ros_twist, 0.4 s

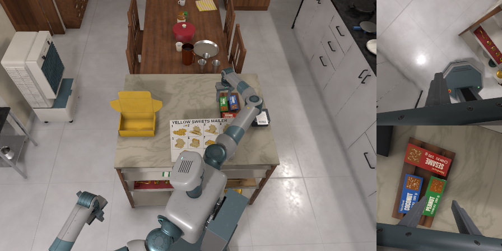R 307 -873 96, 0 1 -100, 74 67 1, 68. L 436 261 185, 0 0 -100, 0 -100 0, 0. Base. Camera -131 411 1637, 28 -50 -82, -85 -52 3

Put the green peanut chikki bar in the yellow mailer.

right_twist: {linear: {x: -0.006, y: -0.011, z: -0.002}, angular: {x: 0.00, y: 0.01, z: -0.04}}
right_gripper: {position: 0.068}
left_twist: {linear: {x: 0.000, y: -0.001, z: 0.000}, angular: {x: 0.00, y: 0.00, z: 0.00}}
left_gripper: {position: 0.000}
cmd_vel: {linear: {x: 0.000, y: 0.000}, angular: {z: 0.000}}
